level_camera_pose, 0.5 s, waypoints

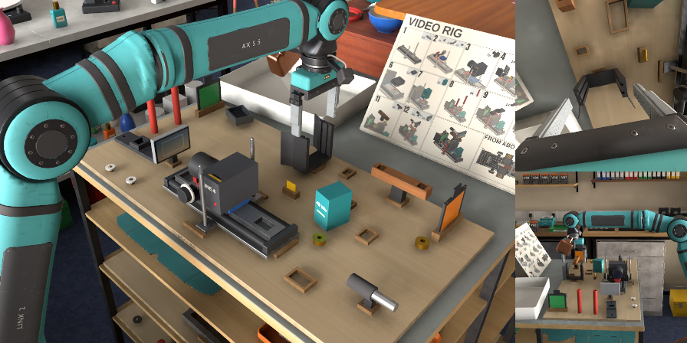R 114 533 963, 0 100 0, -70 0 -71, 105. Base. Camera 665, -1 57 82, 100 1 0
R529633491500600500430500429105 B500500500

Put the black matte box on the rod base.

R529644491
